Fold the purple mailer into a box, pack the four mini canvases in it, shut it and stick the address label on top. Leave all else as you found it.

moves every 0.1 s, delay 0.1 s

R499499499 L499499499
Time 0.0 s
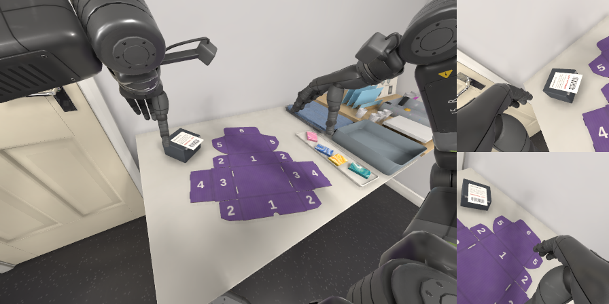C543 R557548340500600500457500590096t515488623i521606624m504606625r487607622l472604602e619552291 L462554327500600500544500410096t515512623i521394624m504394625r487393622l472396602e408523262 E474533

B499498500
L500499498 B495492500
R501498498 B490483501
B486475501
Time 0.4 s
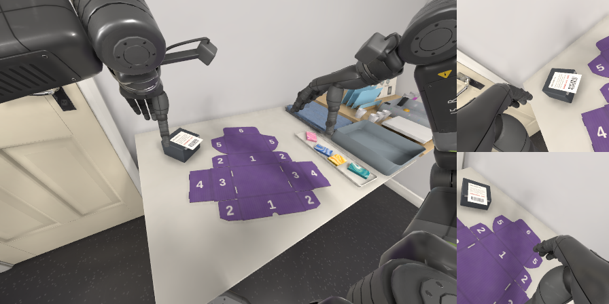C543 R557548340501600500456501590096t515488623i521606624m504606625r487607622l472604602e619552291 L463554327500600500544500410096t515512623i521394624m504394625r487393622l472396602e409523262 E474533

B482467502
B478461502
B474455502
B471450502
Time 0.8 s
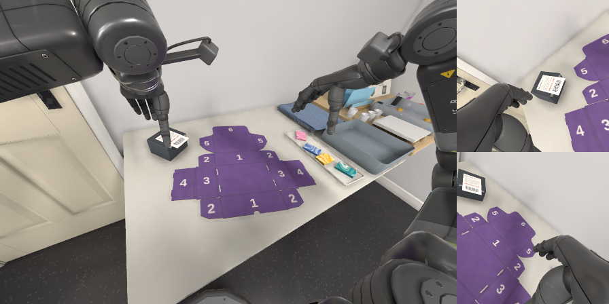C543 R558548339500600500457500590096t515488623i521606624m504606625r487607622l472604602e617552291 L463554327500600500543500410096t515512623i521394624m504394625r487393622l472396602e406523262 E474533

B470446503
B468443503
B467441503
B467441502
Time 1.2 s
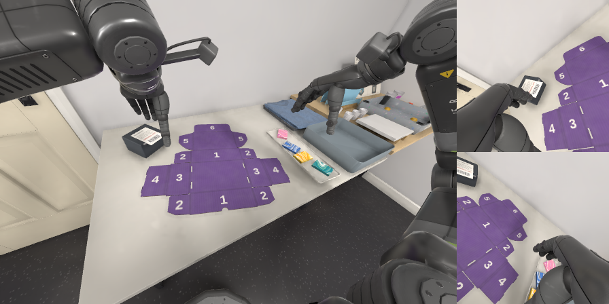C543 R557548340500600500457500590096t515488623i521606624m504606625r487607622l472604602e616552291 L463554327500600500543500410096t515512623i521394624m504394625r487393622l472396602e405523262 E474533

B467441502
B467442503
B469445503
B471449502
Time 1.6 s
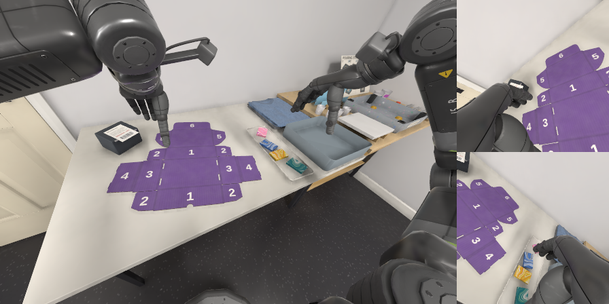C543 R557548340500600500457500590096t515488623i521606624m504606625r487607622l472604602e615552292 L462554327500600500543500410096t515512623i521394624m504394625r487393622l472396602e404523262 E474533

B474454502
B477460502
B481467502
B485474501
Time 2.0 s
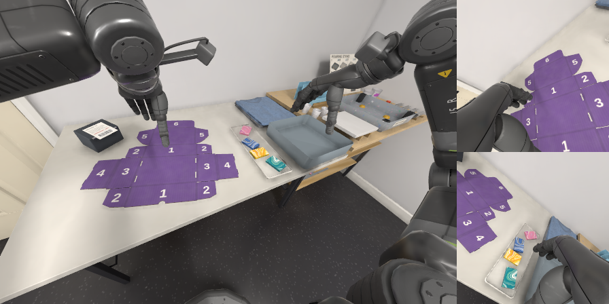C543 R557548339500600500456500590096t515488623i521606624m504606625r487607622l472604602e616552292 L462554327500600500544500410096t515512623i521394624m504394625r487393622l472396602e405523262 E474533

B490482501
B495490500
hold
hold
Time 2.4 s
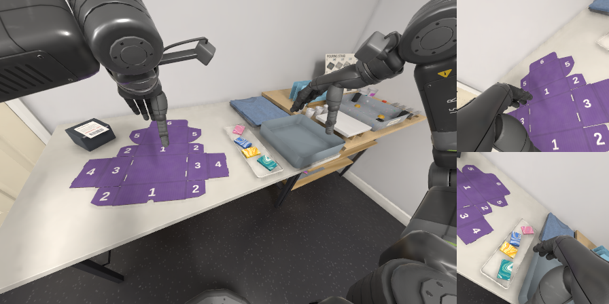C543 R556548339500600500456500590096t515488623i521606624m504606625r487607622l472604602e617552292 L462554327500600500544500410096t515512623i521394624m504394625r487393622l472396602e406523261 E474533

hold
hold
hold
hold
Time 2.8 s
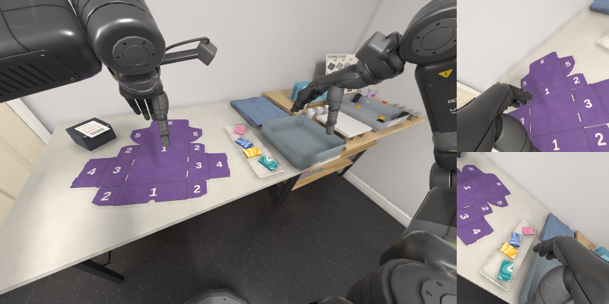C543 R557548340500600500456500590096t515488623i521606624m504606625r487607622l472604602e619552292 L462554327500600500543500410096t515512623i521394624m504394625r487393622l472396602e408523262 E474533

hold
hold
E501500
E517505
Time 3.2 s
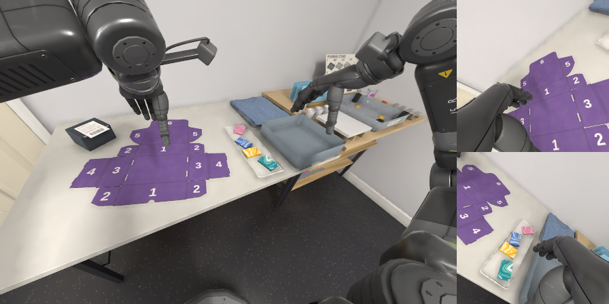C543 R557548340500600500457500590096t515488623i521606624m504606625r487607622l472604602e619552292 L462554327500600500543500410096t515512623i521394624m504394625r487393622l472396602e408523262 E474533

E545514
E574523
E590527
E584525
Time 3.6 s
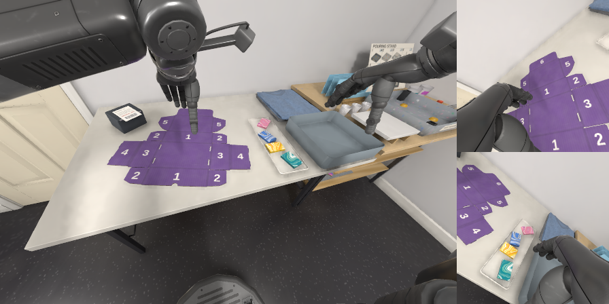C547 R578547326500600500475500597096t515488623i521606624m504606625r487607622l472604602e629550267 L483553333500600500525500403096t515512623i521394624m504394625r487393622l472396602e417521280 E485537

E558517
hold
hold
hold
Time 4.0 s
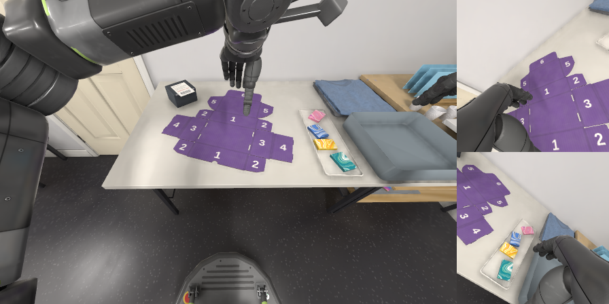C552 R599545305500600500499500600096t515488623i521606624m504606625r487607622l472604602e635549235 L509551335500600500501500400096t515512623i521394624m504394625r487393622l472396602e431520299 E500541

hold
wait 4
R496499500500500502500
R492500501501499503500
R489500503501498505500
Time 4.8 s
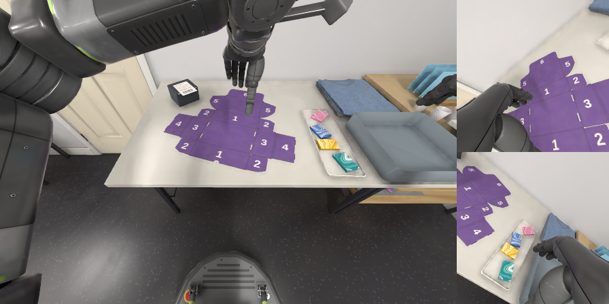C552 R599545305498600500500500600096t515488623i521606624m504606625r487607622l472604602e635549234 L509551334500600500500500400096t515512623i521394624m504394625r487393622l472396602e432520299 E500541

R485500504501498507500
R481501504501498510500
R478501504501497512500
R475500504501497514500
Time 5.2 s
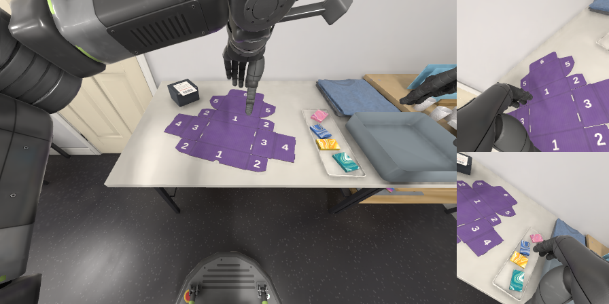C552 R592546307486599501497499600096t515488623i521606624m504606625r487607622l472604602e635549234 L509551334500600500500500400096t515512623i521394624m504394625r487393622l472396602e432520299 E500541

R471498505501497517500
R468497505501498520500
R467495504500498522500
R465493503498499525500
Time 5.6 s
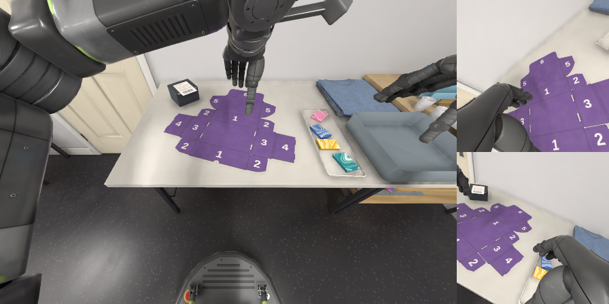C552 R579545309461592501493496600096t515488623i521606624m504606625r487607622l472604602e635550233 L509551334500600500500500400096t515512623i521394624m504394625r487393622l472396602e432520299 E500541

R464489502497500528500
R465485502496501530500
R468481503494502532500
R472478505492503534500
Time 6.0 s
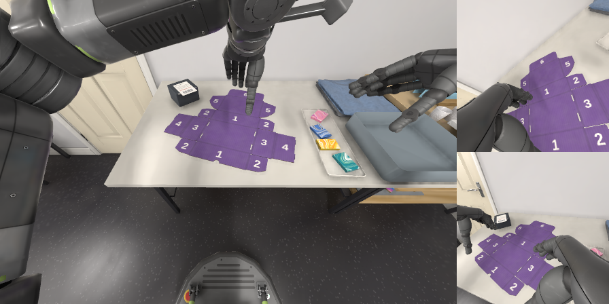C552 R563540310427568496494499600096t515488623i521606624m504606625r487607622l472604602e635550232 L509551334500600500500500400096t515512623i521394624m504394625r487393622l472396602e432520299 E500541

R477475507491505537500
R484472510489507539500
R492471513485509541500
R499473517480511543500
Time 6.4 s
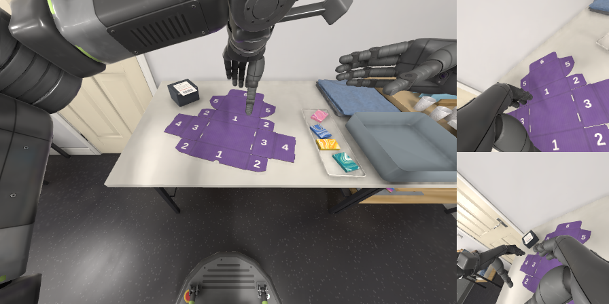C552 R554527314402519497499513599096t515488623i521606624m504606625r487607622l472604602e635550230 L509551334500600500500500400096t515512623i521394624m504394625r487393622l472396602e432520299 E500541

R504477517475511544500
R506484515472509541500
R508490512471507538500
R510493512471506538500
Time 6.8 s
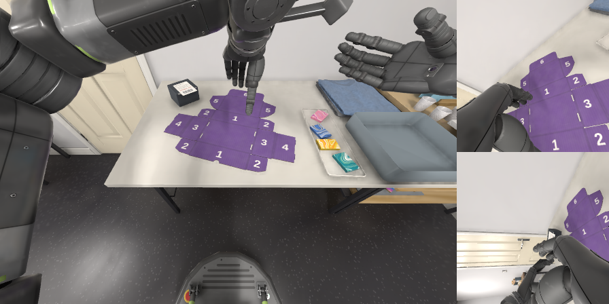C552 R556517322410460516494549587096t515488623i521606624m504606625r487607622l472604602e635549227 L509551334500600500500500400096t515512623i521394624m504394625r487393622l472396602e432520299 E500541

R512497512472505539500
R514501512471505540500e501500496
R516505512472504540500e501501496
R517508511473504542500
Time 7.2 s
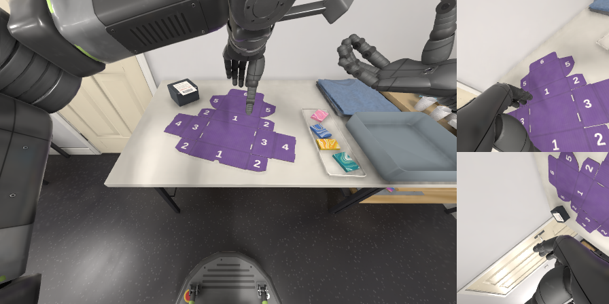C552 R564515329446430547464570562096t515488623i521606624m504606625r487607622l472604602e635547225 L509551334500600500500500400096t515512623i521394624m504394625r487393622l472396602e432519299 E500541

R518512511473504542500
R519514511474504545500e499501500
R521512514477505549500e500502505 L499499499
R523513519477506554500
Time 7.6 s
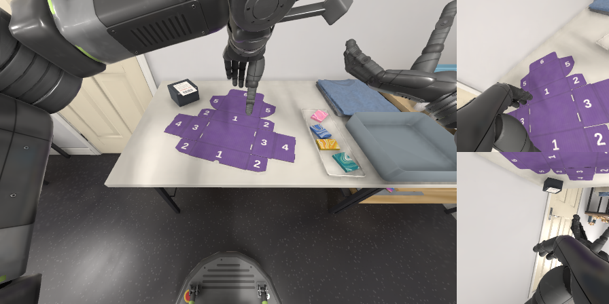C552 R575522336496435576425552541096t515488623i521606624m504606625r487607622l472604602e635549224 L509551335500600500500500400096t515512623i521394624m504394625r487393622l472396602e432520299 E500541

R523517522477507558500
R521521521479508558500
R517527517480509556500
R513532513481510554500
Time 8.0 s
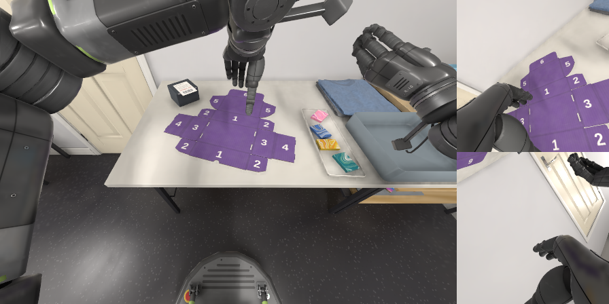C552 R586532346543482588410492542096t515488623i521606624m504606625r487607622l472604602e635551231 L509551335500600500500500400096t515512623i521394624m504394625r487393622l472396602e432520299 E500541

R508535509481511551500
R503537507482512549500
R499539505482513547500
R493538506481514543500
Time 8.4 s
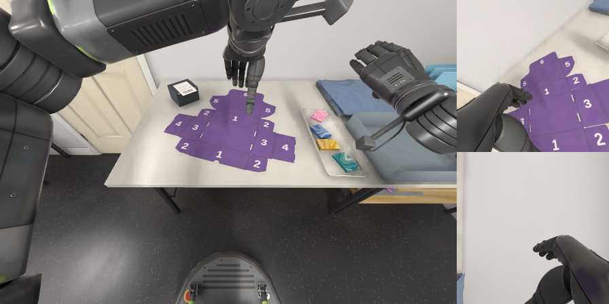C552 R590550350548542577443448564096t515488623i521606624m504606625r487607622l472604602e634555239 L509551334500600500500500400096t515512623i521394624m504394625r487393622l472396602e432520299 E500541

R486531509481511534500
R481524511481507524500e486516537 L499499499
R477519509482503518500e485516534
R473517505482500514500e484514532
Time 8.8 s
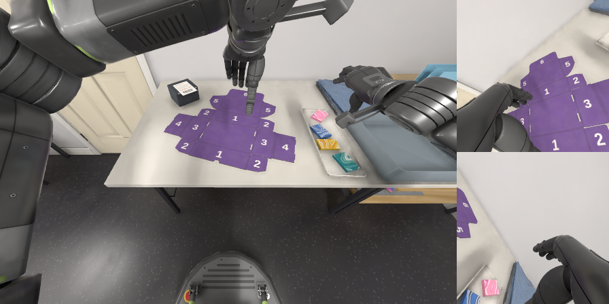C552 R583565353529580553478452585096t515488623i521606624m504606625r487607622l472604602e630561252 L509551334500600500500500400096t515512623i521394624m504394625r487393622l472396602e432520299 E500541

R472513502483499512500e484510529
R472512499484498511500e484509526
R474509497486498510500e486507521
R475508496487497509500e486507519
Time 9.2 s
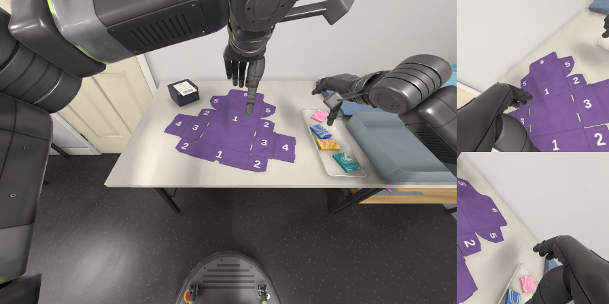C552 R571572353512594531484471594096t515488623i521606624m504606625r487607622l472604602e623566265 L510551334500600500500500400096t515512623i521394624m504394625r487393622l472396602e432520299 E500541

R477505495489496507500e487506517
R480504495490496505500e489505514
R483502495492497504500e490504512
R487500496494498504500
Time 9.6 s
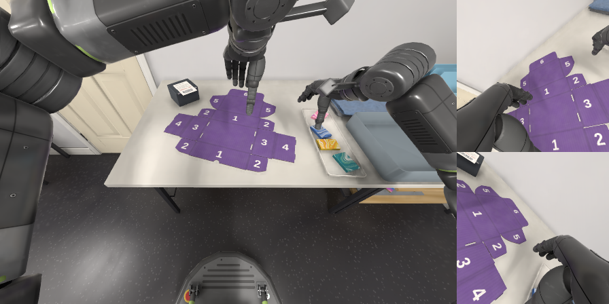C552 R562575350501599515481485597096t515488623i521606624m504606625r487607622l472604602e618569272 L510551334500600500500500400096t515512623i521394624m504394625r487393622l472396602e432520299 E500541

R491500496496499503500
R495499497498499501500
hold
hold
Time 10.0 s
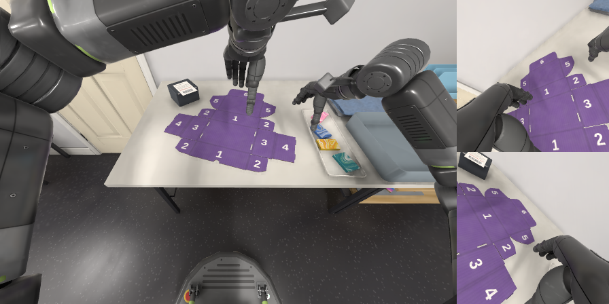C552 R559576349498599510480490597096t515488623i521606624m504606625r487607622l472604602e615569275 L510551334500600500500500400096t515512623i521394624m504394625r487393622l472396602e432520299 E500541

hold
hold
hold
R498498499
R498498498
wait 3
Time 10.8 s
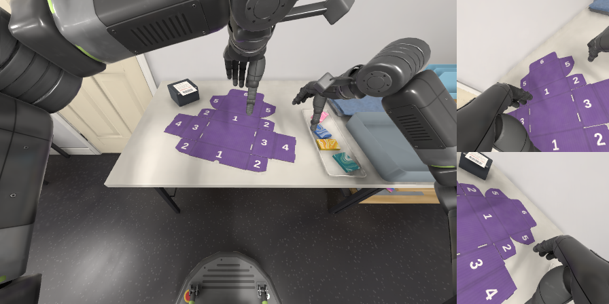C552 R558576349498599510480490597096t515488623i521606624m504606625r487607622l472604602e615569275 L510551334500600500500500400096t515512623i521394624m504394625r487393622l472396602e432520299 E500541

Lt507496501i500497499m500499500
Lt537474501i501491496m500491499r500496499
Lt558443487i503475486m500478495r498487495l497496497
Lt551418467i505470479m500461483r496472485l494491493
Lt511411453i505470475m500464479r496469480l490484486
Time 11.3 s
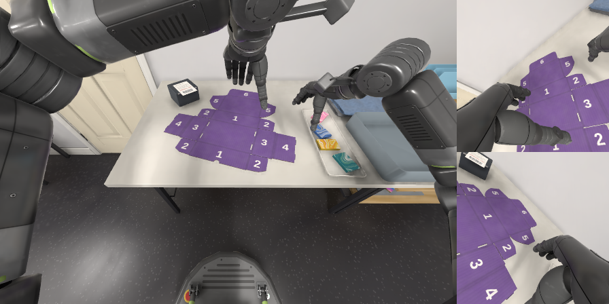C552 R558576349498599510480490597096t515488623i521606624m504606625r487607622l472604602e615569275 L510551334500600500500500400083t564476620i523379617m504378623r486385619l471395602e432520299 E500541

R499498499 Lt486437463i503484485r497478484l491484485
Li501495494m500491491r499491492l494492492
Lt487489495i501498498m501499499l497497497
Lt494502506i501507507m501530520r500512510l499501500
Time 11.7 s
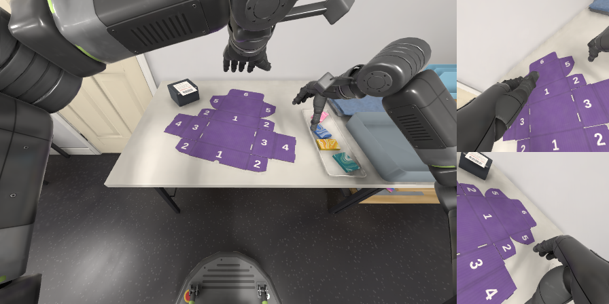C552 R558576349498599510480490597096t515488623i521606624m504606625r487607622l472604602e615569275 L510551334500600500500500400031t562400576i526361602m504348603r483358601l462382591e432520299 E500541

Lt491511513i502516512m501585516r503561520l502525513
Lt484517516i503521515m501607475r506599492l512567505
Lt476517511i502517511m501578444r507588450l517578471
Lt481510504i501511506r504545442l511552450
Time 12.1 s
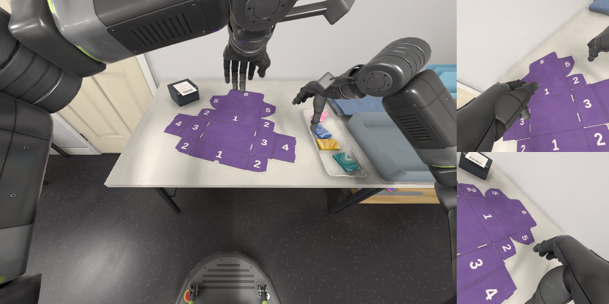C552 R558576349498599510480490597096t515488623i521606624m504606625r487607622l472604602e615569275 L510551334500600500500500400000t547412592i529378615m505448605r488440612l471430605e432520299 E500541

Lt491508501i499510505l506515460
Lt499504500m500500493l503499484
Lt500503501m500499495r500499495l501499495
Rt507504501i500503499m500501500 Lt500502501i500501500m500499496r500499496
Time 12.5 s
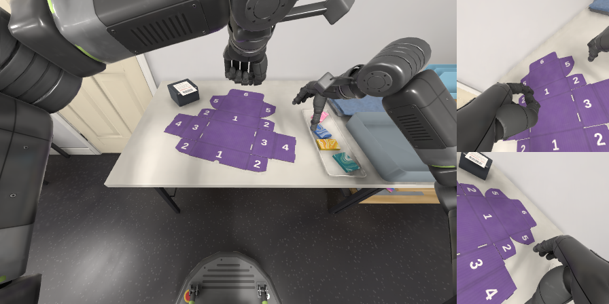C552 R558576349498599510480490597096t515488623i521606624m504606625r487607622l472604602e615569275 L510551334500600500500500400000t533420594i529390621m506460567r490463562l478463557e432520299 E500541

Rt537527501i501509496m500509499r500504499
Rt558557487i503525486m500522495r499513495l497504497
Rt551582467i505530479m500539482r496528485l494509493
Rt511588453i505530475m500536479r495531480l490516486
